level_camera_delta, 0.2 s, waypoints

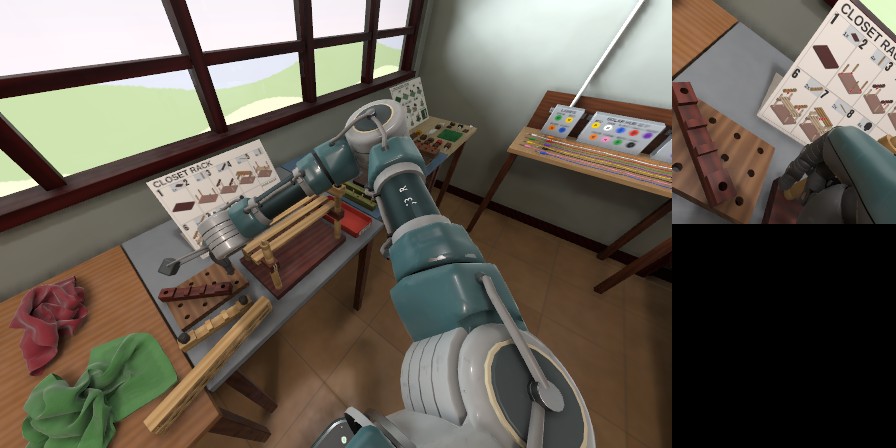R -291 499 354, -3 100 1, -68 -3 73, 21, tips 14 22 124, 15 72 125, 6 43 74, -10 40 66, -22 39 59. Base. Camera 670, 0 70 71, 100 0 0

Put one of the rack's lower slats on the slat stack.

R516456531501497501499t500500500i500500500m500500500r500500499l500500500 B500500500
